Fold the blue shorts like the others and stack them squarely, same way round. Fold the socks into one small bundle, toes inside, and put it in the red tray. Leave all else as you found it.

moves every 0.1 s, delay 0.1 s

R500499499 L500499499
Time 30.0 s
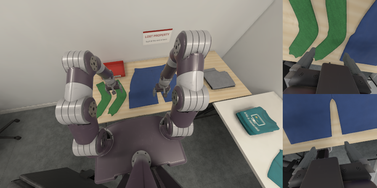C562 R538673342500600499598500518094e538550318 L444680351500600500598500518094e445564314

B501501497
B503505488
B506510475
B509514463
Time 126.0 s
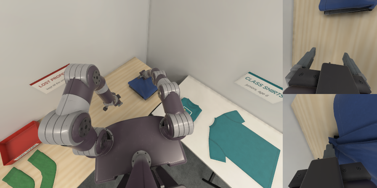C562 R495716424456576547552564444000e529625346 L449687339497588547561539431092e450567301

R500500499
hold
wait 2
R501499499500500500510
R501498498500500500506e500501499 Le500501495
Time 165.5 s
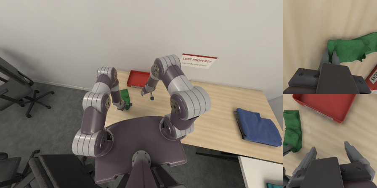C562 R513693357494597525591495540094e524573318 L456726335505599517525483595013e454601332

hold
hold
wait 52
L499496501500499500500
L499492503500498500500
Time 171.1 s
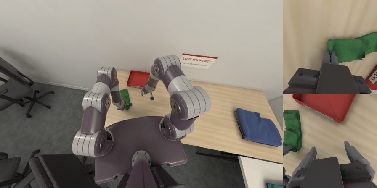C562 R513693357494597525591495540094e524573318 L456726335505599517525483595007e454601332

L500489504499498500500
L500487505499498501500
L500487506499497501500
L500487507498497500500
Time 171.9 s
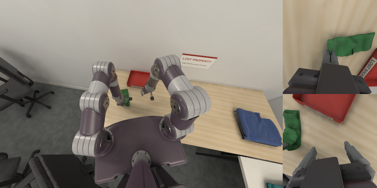C562 R513693357494597525591495540094e525573318 L456716341503599513516487598007e454590330

L500486514498495501500
L500485516498494500500
L499485518498494500500
L498486519498494500500
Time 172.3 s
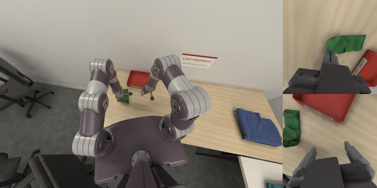C562 R513693357494597525591495540094e524573318 L456709348501600510509490599007e454584329

L499489519497493500500
L499491520497493500500
L499495519498494500500
L499499519498494500500
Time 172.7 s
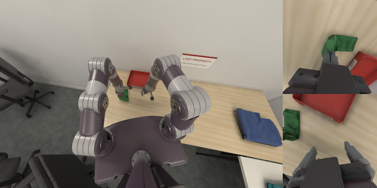C562 R513693357494597525591495540094e525573318 L456705357500600506499494600007e453582328

L498503518498494500500
L498505519499494500500
L499507517499494500500
L499508516499494500500
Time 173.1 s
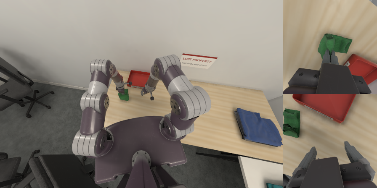C562 R513693357494597525591495540094e525572318 L455707365500600502490498599007e453587330

L499508514499494500500
L499508513499495500500
L499509512500495500500
L499510510500496500500
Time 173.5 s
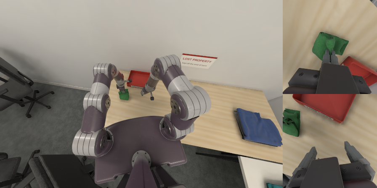C562 R513693357494597525591495540094e525572318 L455711372500600500482500598007e452595332

L500510509500496500500
L500510508501496500500
L499510507501497500500
L499510506500497500500
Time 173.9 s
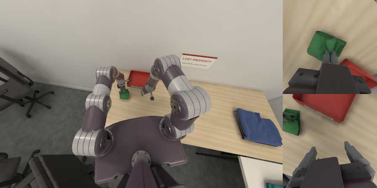C562 R513693357494597525591495540094e525572318 L454716376500600500476500597007e452602333

L499510505500497500500
L500508504501498500500
L500504502
hold
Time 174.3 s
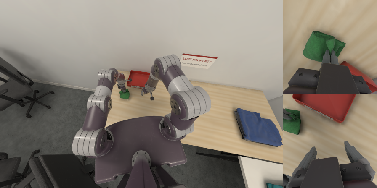C562 R513693357494597525591495540094e525572318 L454720378500600500473500596007e452608334

hold
hold
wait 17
L500502500
L500504500
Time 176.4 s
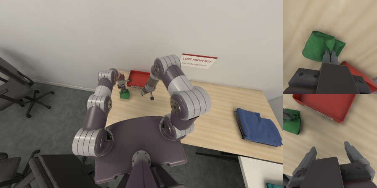C562 R513693357494597525591495540094e525572318 L454720378500600500473500596007e452609334

L499504501
L499503501500499500505
L499501501
L499500502500500500512
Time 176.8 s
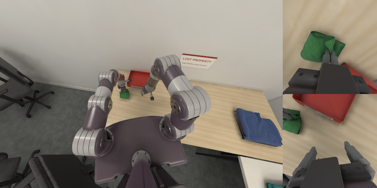C562 R513693357494597525591495540094e525572318 L454722379500600500472500596007e451612334

L499499503
L499499504500500500522
L498499505
L498499504501500500505
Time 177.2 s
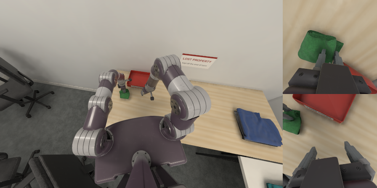C562 R513693357494597525591495540094e525572318 L453722381500600499472500596029e451613334

L498499504
L499499504
L499499505
L498499505
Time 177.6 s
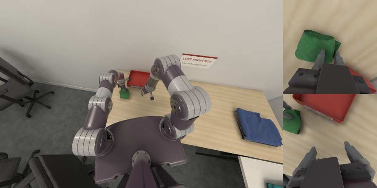C562 R513693357494597525591495540094e525572318 L453722383500600500472500596034e451615334

L498499504
L499499503
L499498503
L499497502
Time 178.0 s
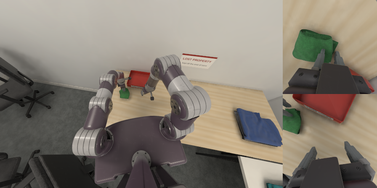C562 R513693357494597525591495540094e525572318 L452722385500600500472500596034e450618333

L500492500
L500487499
L500481499
L500479499
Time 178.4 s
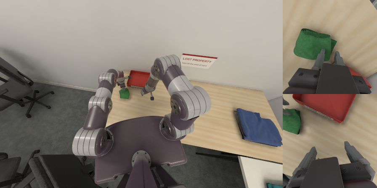C562 R513693357494597525591495540094e525572318 L452718386500600500472500596034e450615334

L500485499
hold
hold
hold
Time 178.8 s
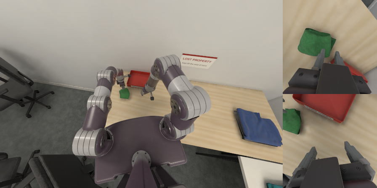C562 R513693357494597525591495540094e525572318 L452713386500600500472500596034e450609334

hold
hold
L501497491501502500503
L501496484502504500508
L502496480503506500500
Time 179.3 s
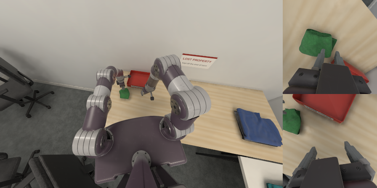C562 R513693357494597525591495540094e525572318 L452713383500600501474499597042e450607334

L502495479504507500504
L502495478504507501500
L501496478504508501506
L501497478505509501500
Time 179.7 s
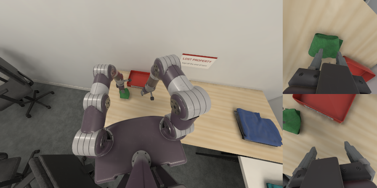C562 R513693357494597525591495540094e525572318 L453711375499600508485492599052e451597332

L502498479505509500506
L502498481505509500500
L501499484505509501500
L501501487505509501500
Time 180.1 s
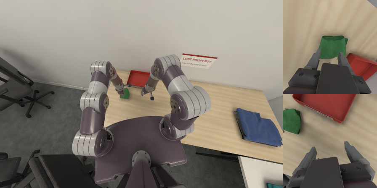C562 R513693357494597525591495540094e525573318 L454711367500599516499484599058e452590331

L501504489506508500500
L501510491506506500500
L501516492505505500503
L501517495504504499500
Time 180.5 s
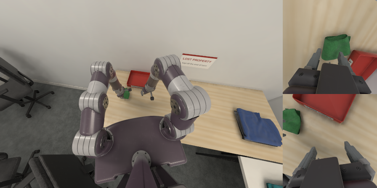C562 R513693357494597525591495540094e525573318 L454714363502597524510476597058e451590330

L500516498503503499500
L500515498
L500513498
L500510500
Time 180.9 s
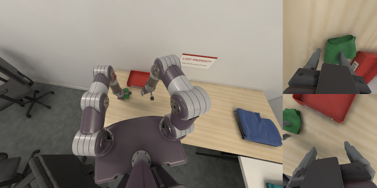C562 R513693357494597525591495540094e525573318 L454722362504596527513473595061e451598332

L500509499
L500505499
hold
hold
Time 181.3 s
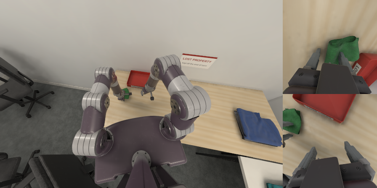C562 R513693357494597525591495540094e525572318 L454725362504596527513472595061e451602332

L500500501500500500492
L500501503500500500485
L500501503
L501500503500500500494
L501500504
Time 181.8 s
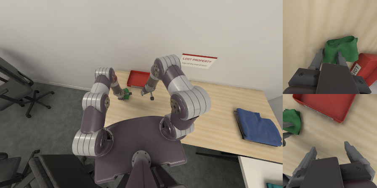C562 R513693357494597525591495540094e525573318 L454726363504596527513472595046e451602332

L500501503500500500494
L500501502
L501501501500500500494
L501501502
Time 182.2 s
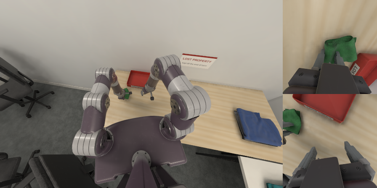C562 R513693357494597525591495540094e524573318 L454725365504596528513472595034e451603333

L500501501499500500493
L500501501
L500502500500500500492
L500502500
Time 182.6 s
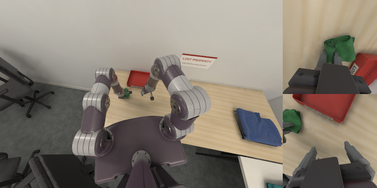C562 R513693357494597525591495540094e524573319 L454725366504596527513472595023e451603333

L500502499499500500491
L500502499499500500491
L500503499499500500493
L500503499499500500493
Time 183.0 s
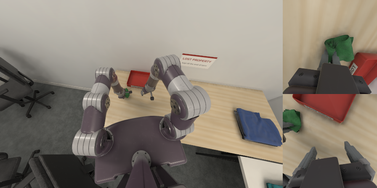C562 R513693357494597525591495540094e524573319 L455725367504596528513472595015e451602333

L499503498499500500493
L499503497500500500493
L500503497500500500494
hold
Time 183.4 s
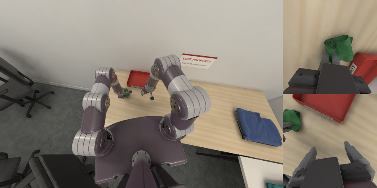C562 R513693357494597525591495540094e524573319 L454724367504596528513471595013e451602333

hold
hold
hold
L500499498501500500500
L500495499503500500500
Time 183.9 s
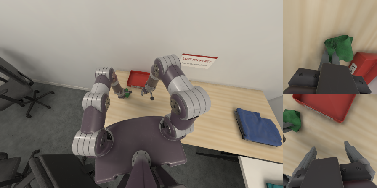C562 R513693357494597525591495540094e524573319 L455724367504596529513471595013e451602333

L501492499504500499500
L501488500506500499500
L501485501507500499500
L501484500507500499500
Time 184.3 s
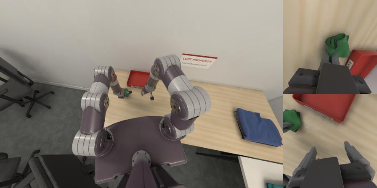C562 R513693357494597525591495540094e525572318 L455720367505593536512464593012e451599332

L501483501508500499500
L502482502509500499500
L503482501509501499500
L503481502509501499500
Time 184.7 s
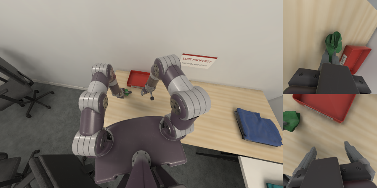C562 R513693357494597525591495540094e525572318 L456713368506588546512453588012e451594330

L503481503510501499500
L505482503510501498500
L506482505509501498500
L506482506509502498500
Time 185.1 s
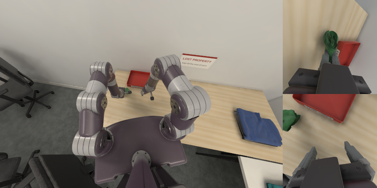C562 R513693357494597525591495540094e525572318 L457705369509581558512441580012e452590329

L507483505509502499500
L507484506509501499500
L507486506508501499500
L507487505507501499500
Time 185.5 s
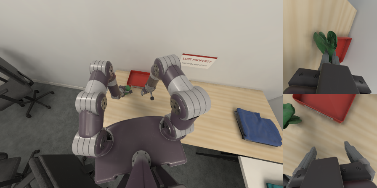C562 R513693357494597525591495540094e525572318 L460698372512573567513432572012e453587328

L506488504506501499500
L505490504505501499500
L503494502503501499500
hold
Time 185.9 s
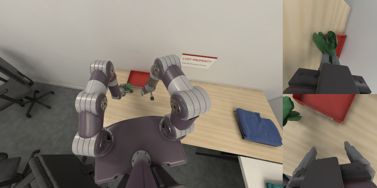C562 R513693357494597525591495540094e525572318 L463694374514568572513426566012e454586327

L500499499501500500500
hold
L500499499
hold
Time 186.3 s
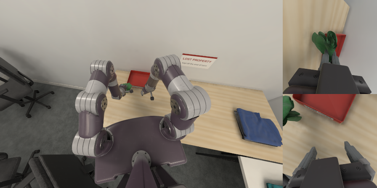C562 R513693357494597525591495540094e525573318 L463693374514567573513426566012e454586327

hold
hold
hold
hold
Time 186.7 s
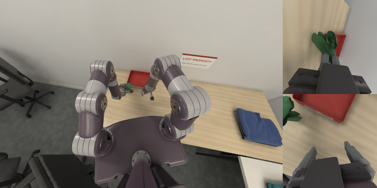C562 R513693357494597525591495540094e525573318 L463693374514567573513426566012e454586327

hold
hold
hold
hold
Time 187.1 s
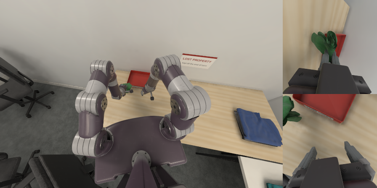C562 R513693357494597525591495540094e525573318 L463693374514567573513426566012e454586327

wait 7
R507498493499501500500 L502498501501501500500
R514497486498503500500 L503496502502502499500
R519496481498504500500 L505495503502503499500
R522495478498504499500 L506494503501503500500
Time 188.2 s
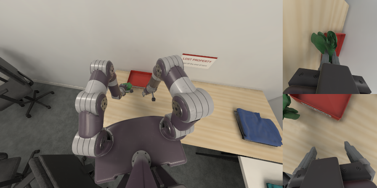C562 R517692353494597524592496538094e527572316 L464693375516566573514425565012e454586327

R524495476497504499500 L506494504501503500500
R526495476496504500500 L506494504502504499500
R528495474496505500500 L507493505502504499500
R529495472496506499500 L507493505502504500500
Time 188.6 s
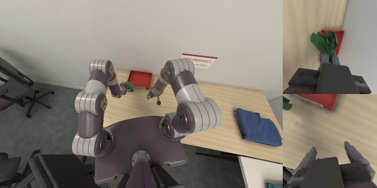C562 R528690344495598520595498532094e533569310 L467690377520565573516424563012e454585327

R530495471496506499500 L507493504502505500500
R530495472496505499500 L507493505502505499500
R529495472496505499500 L507493505502504499500
R527495473496505499500 L507494505502504500500
